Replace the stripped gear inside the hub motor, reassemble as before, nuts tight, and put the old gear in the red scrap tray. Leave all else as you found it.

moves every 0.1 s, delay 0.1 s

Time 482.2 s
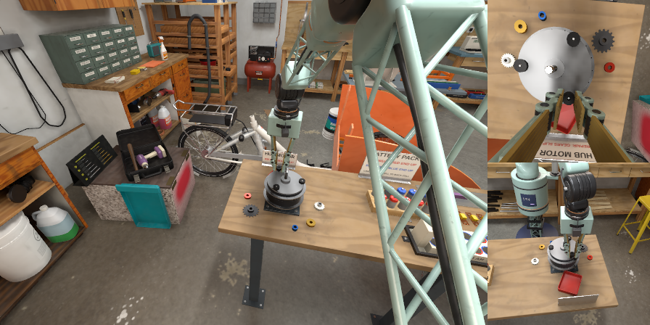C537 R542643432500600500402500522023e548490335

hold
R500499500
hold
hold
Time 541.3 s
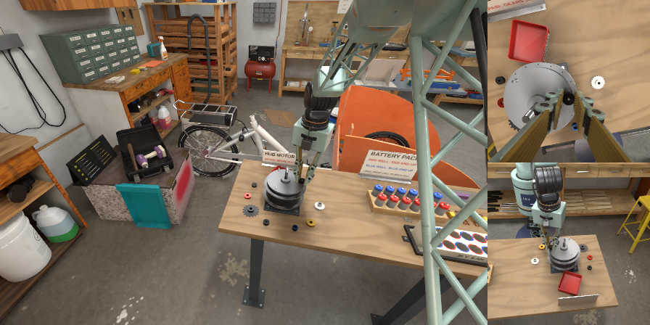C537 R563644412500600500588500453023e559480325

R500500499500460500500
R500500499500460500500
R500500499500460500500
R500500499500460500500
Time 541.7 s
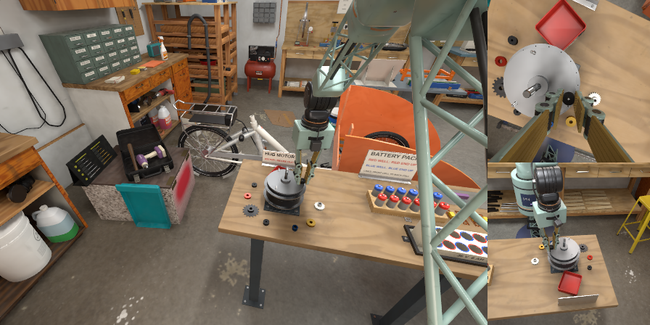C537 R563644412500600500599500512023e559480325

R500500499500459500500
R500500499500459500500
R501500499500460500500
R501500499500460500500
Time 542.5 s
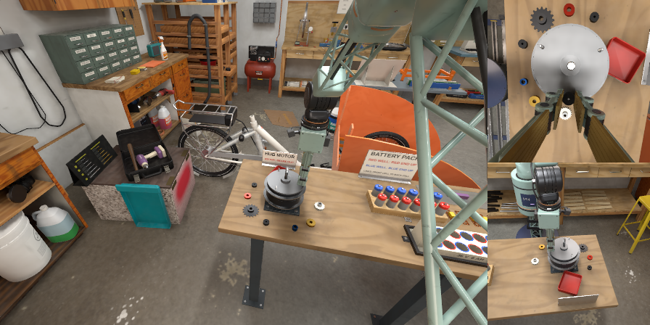C537 R562644412500600500523500597023e559480325

R501500500500460500500
R501500500500460500500
R501500500500460500500
R501500500500460500500
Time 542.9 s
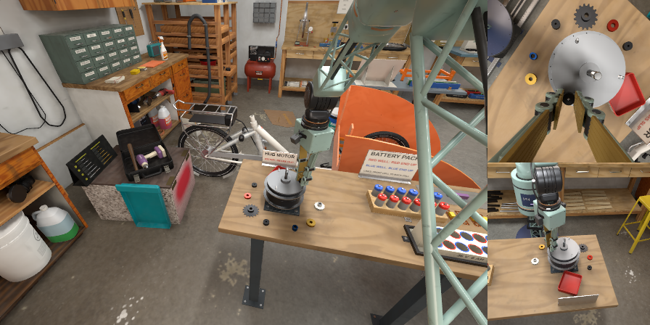C537 R563644412500600500462500593023e560480325

R501500500500459499500
R501500500500463500500
R501500500500478500500
hold
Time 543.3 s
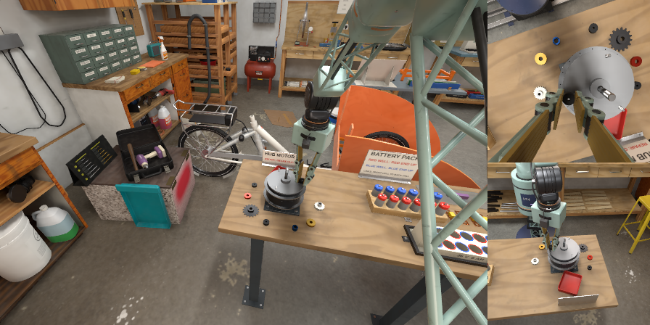C537 R563644412499600500419500559023e560480325

hold
R500500500500501500512
hold
hold
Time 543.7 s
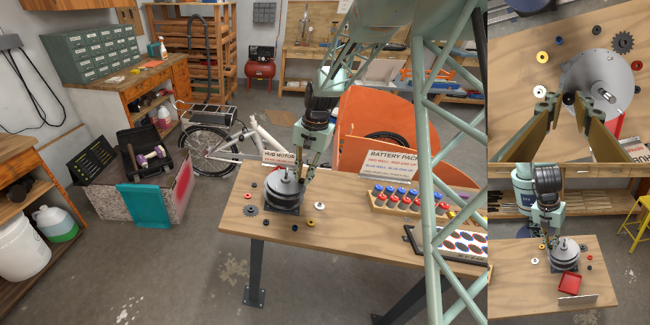C537 R563644412499600500418500557031e560480325

hold
hold
R500500500500510499500
R500500500500527500500
R500500500500538500500
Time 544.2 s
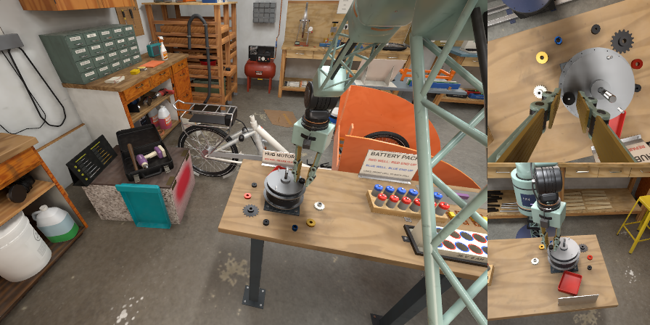C537 R563644412500600500422500562035e559480325

R501500500500540500500
R500500500500540500500
R500500500500541500500
R500500500500541500500
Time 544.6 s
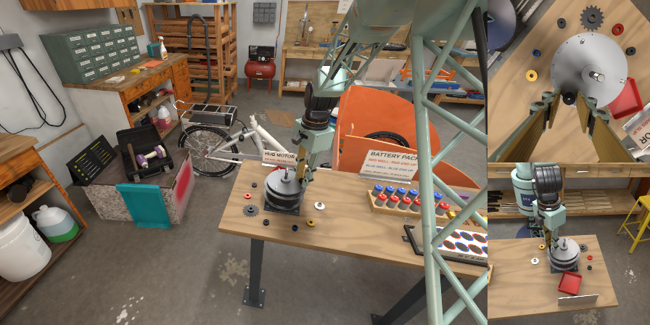C537 R563644412500600500469500595035e560480325

R500500500500540500500
R500500500500540500500
R500500500500540500500
R500500500500540500500
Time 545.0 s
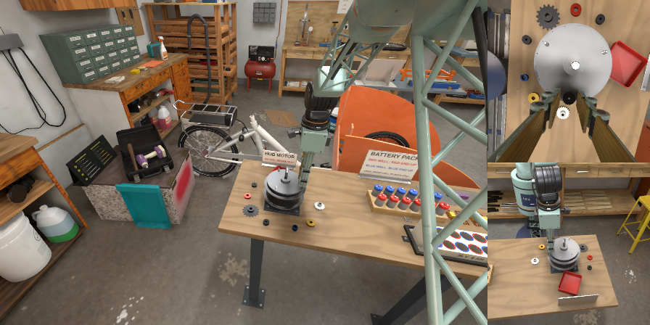C537 R563644412500600500530500596035e560480325

R500500501500540500500
R500500501500540500500
R500500500500540500500
R500500499500540500500
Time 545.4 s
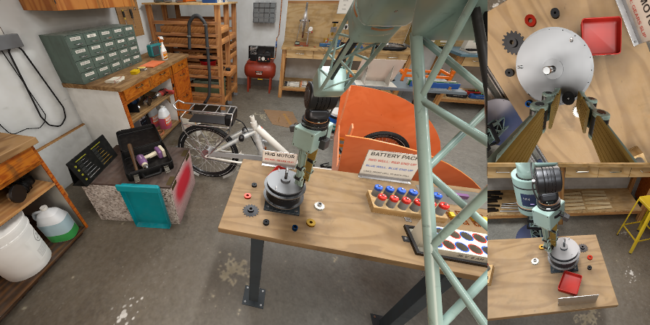C537 R563644412500600500579500561035e560480325

R500500500500541500500
R500500500500541500500
R499500500500540500500
R499500500500540500500
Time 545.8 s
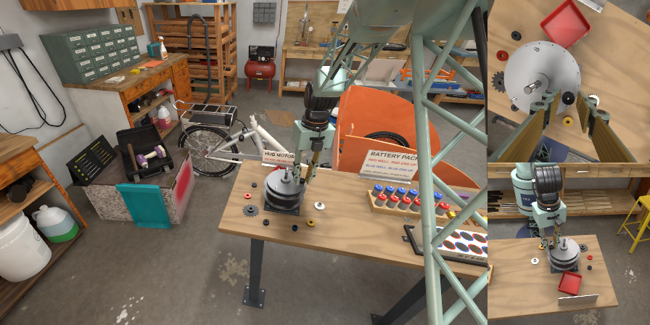C537 R563644412500600500600500505035e559480324

R500500500500541500500
R501500500500540500500
R500500500500540500500
R500500500500540500500
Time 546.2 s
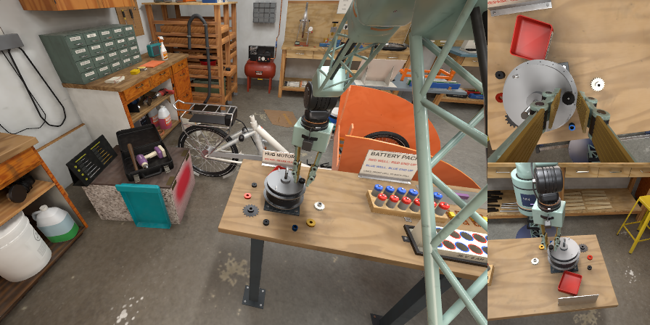C537 R563644412500600500584500446035e559480325

R500500500500540500500
R500500500500540501500
R500500500500540501500
R500500500500541500500
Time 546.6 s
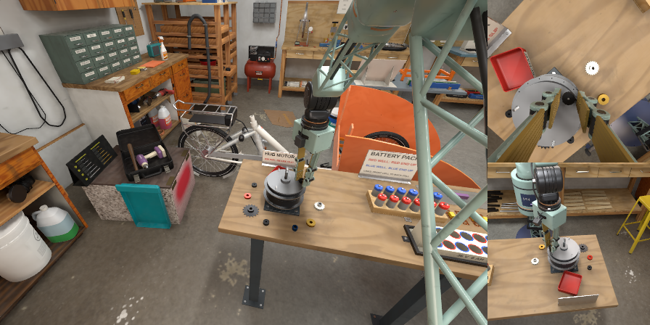C537 R563644412500600500539500408035e560480325

R500500500500540500500
R500500500500540500500
R500500500500541500500
R499500500500539500500
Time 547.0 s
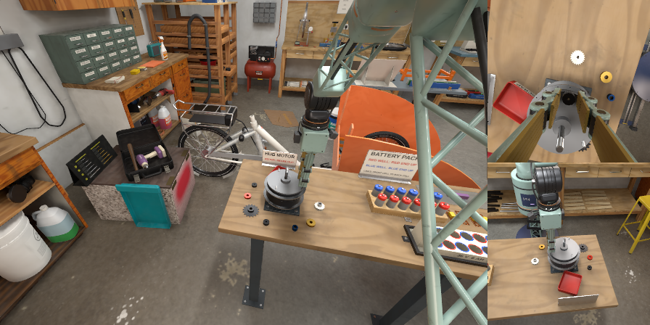C537 R563644412500600500479500402035e560480325

R500500500500526500500
R500500500500510500500
R500500500500502500500
R500500500500500500465
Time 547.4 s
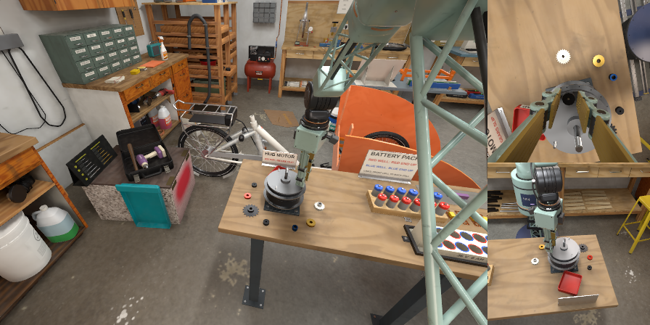C537 R563644412500600500443500418035e559480325

hold
hold
hold
hold
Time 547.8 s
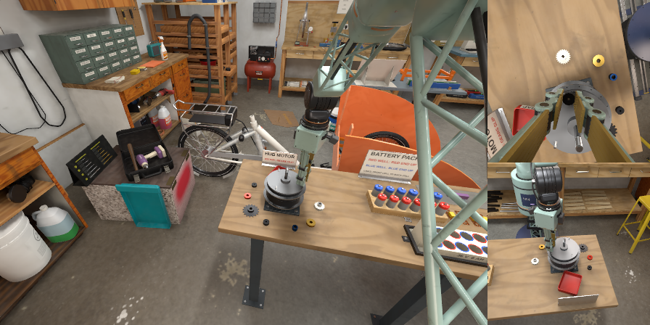C537 R563644412500600500442500418023e560480325

hold
R500500500500499500500
R500500500500486500500
R500500500500470500500
R500500500500461500500
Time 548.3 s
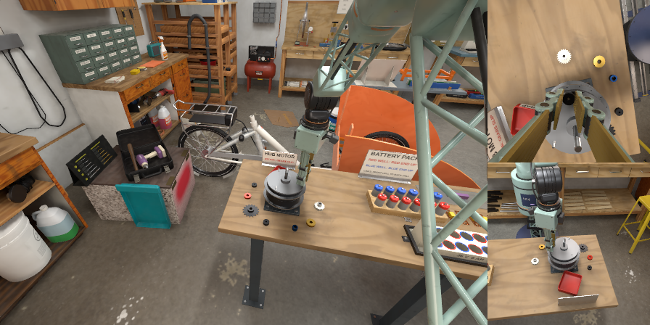C537 R563644412500600500449500414023e560480325

R500500500500459500500
R500499500500460500500
R500499500500460500500
R500499500500459500500
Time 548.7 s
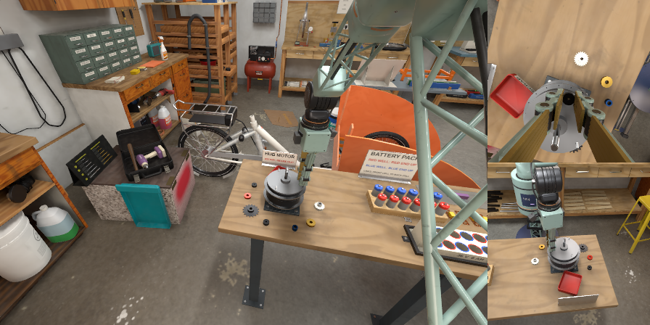C537 R563644412500600500514500401023e560480325

R500499500500460500500
R500499500500460500500
R500499500500459500500
R500499499500460500500
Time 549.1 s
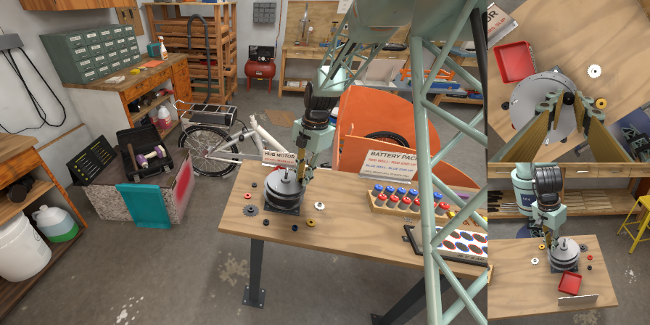C537 R563644412500600500563500422023e560480325

R500499499501460500500
R500499499500460500500
R500499499500460500500
R500499499500459500500
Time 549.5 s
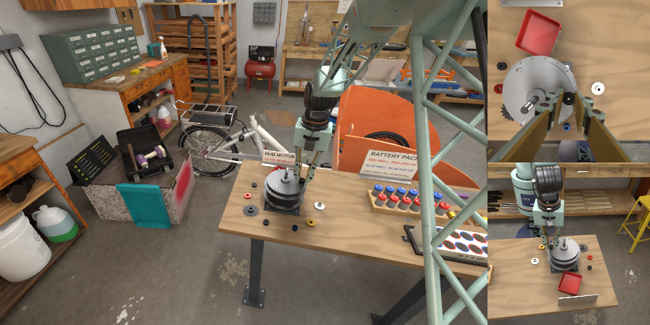C537 R563644412500600500598500480023e559480324

R500499499500459500500
R500499499500459500500
R500499499500460500500
R500498500500460500500
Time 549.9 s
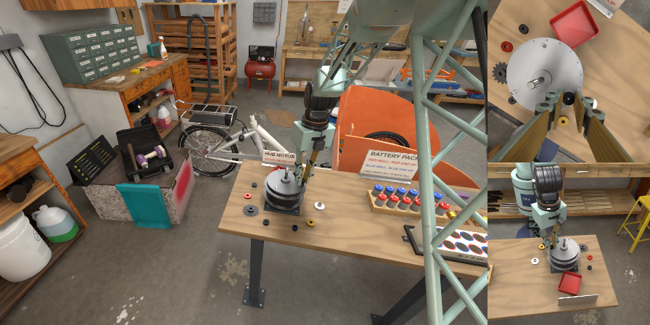C537 R563644412500600500594500533023e559480324

R500498500500460500500
R500498500500459500500
R500498500500459500500
R500498500500460500500
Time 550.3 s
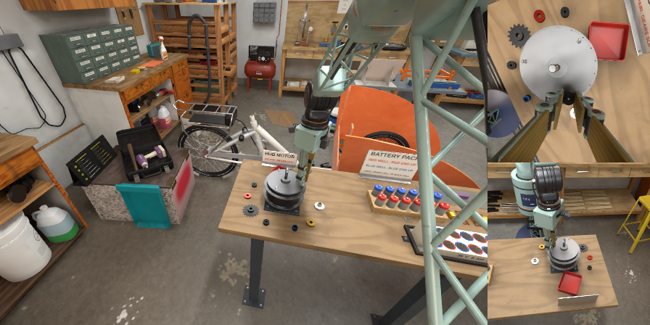C537 R563644412500600500559500581023e559480325

R501498500500460500500
R501498500500460500500
R500498500500460500500
R500498500500459500500
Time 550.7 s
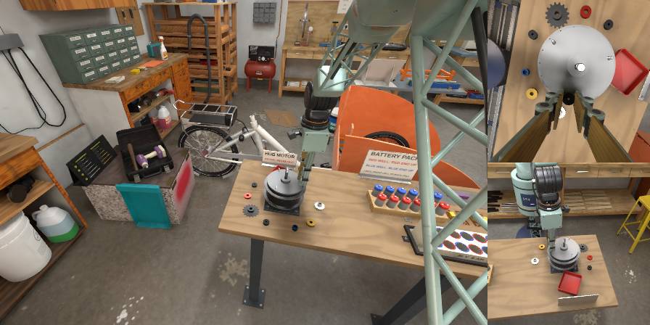C537 R563644412500600500502500600023e560480325

R500498500500459500500
R500499500500460500500
R500501500500460500500
R500500499500462500500
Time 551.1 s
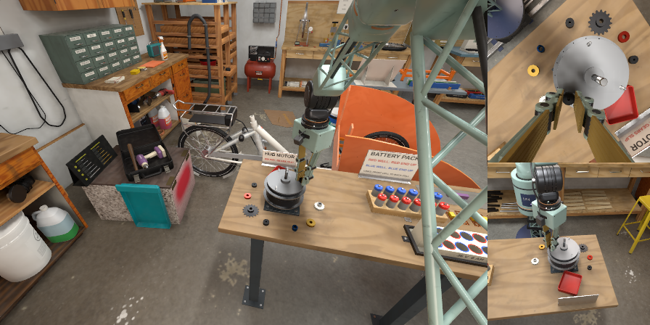C537 R563643412500600500444500583023e559480324

R500498499500477500500
R500497500501492500500
R500498500
R500499500500500500500
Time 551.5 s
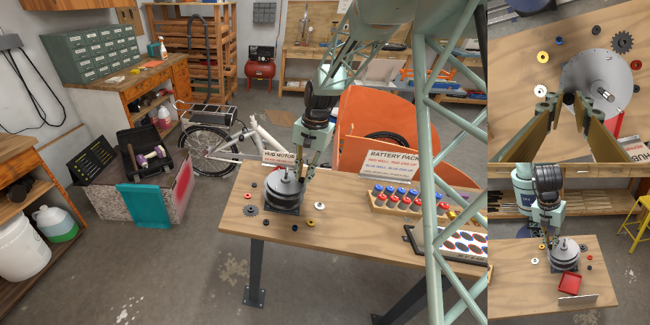C537 R563642412500600500418500557023e559479324

hold
hold
R500491500
R501483500500503500500
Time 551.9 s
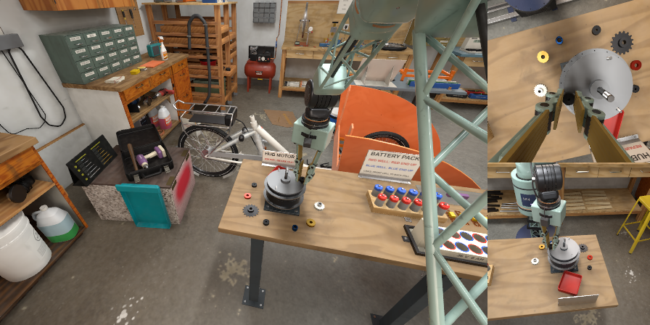C537 R563642412500600500418500557023e559479324

R507482499500518500500
R514490499500534500500
R523496497499542501500
R532500495499544500500
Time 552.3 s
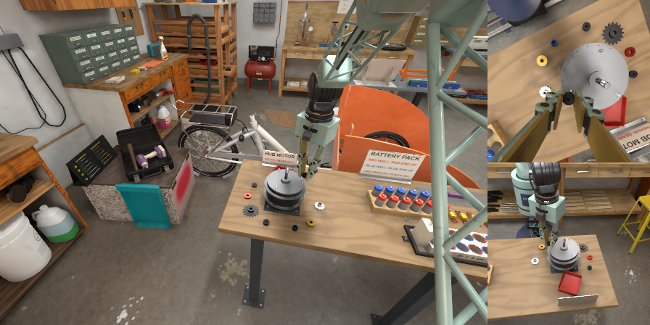C537 R565636412500600501436500577023e561476320

R539506495500544500500
R543510495500544499500
R543515494500544499500
R541519494500544499500
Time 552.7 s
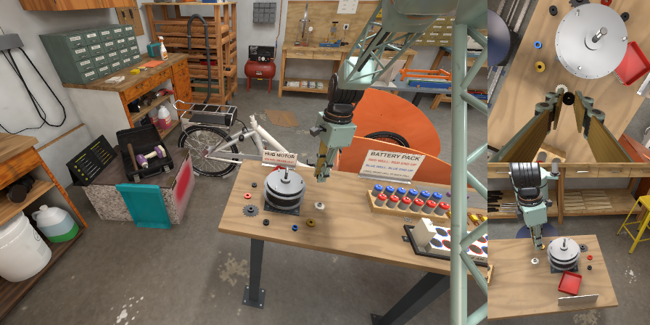C537 R583639410499600500505500600023e572478321

R538524495500544499500
R535528496500544499500
R530533497500545498500
R524536497500544498500
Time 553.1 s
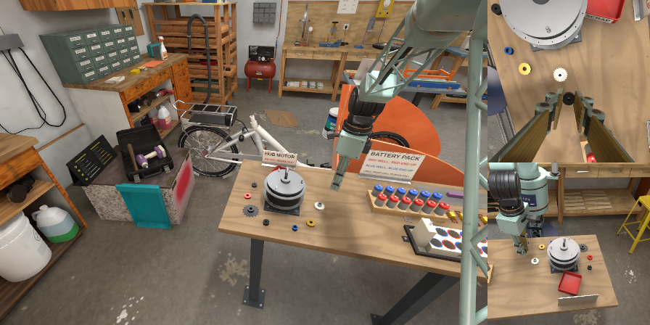C537 R598648407499600500560501580023e580482324

R515535498500542498500
R508532498500541499500
R503531500501529499500
R501532500
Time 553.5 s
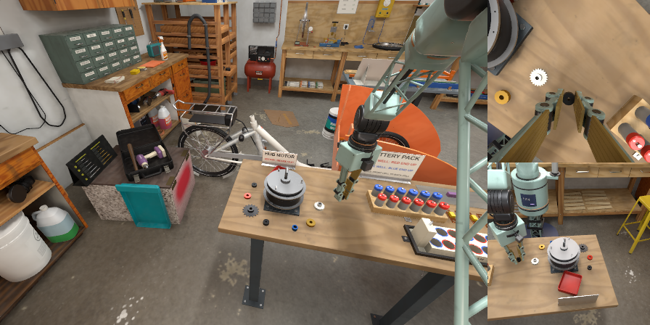C537 R605663406499600499596501527023e586490331

R499526500
R499517500500500500500
R500507500
hold
